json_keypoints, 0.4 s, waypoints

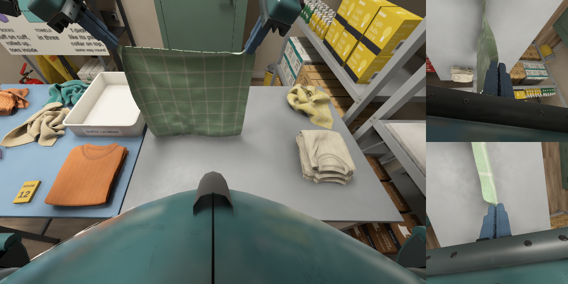R 520 -87 1164, 24 31 -92, 97 -3 24, 2. L 523 232 1175, 24 -43 -87, 97 5 24, 2. Base. Head 0 53. Camera 104 0 1347, 61 0 -79, 0 -100 0
{"right": {"points": [491.6, -124.3, 1274.3, 509.5, -86.9, 1161.2, 530.6, -87.5, 1166.4]}, "left": {"points": [494.3, 283.1, 1279.0, 533.4, 232.1, 1177.1, 512.3, 230.9, 1171.9]}, "base": [0.0, 0.0, 0.000], "head": [0.000, 0.919]}

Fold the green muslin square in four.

{"right": {"points": [472.0, -125.1, 1268.2, 485.1, -87.5, 1154.4, 507.0, -88.1, 1158.9]}, "left": {"points": [473.4, 283.4, 1273.0, 508.0, 232.0, 1169.7, 488.4, 231.1, 1165.6]}, "base": [-0.2, 0.0, 0.000]}
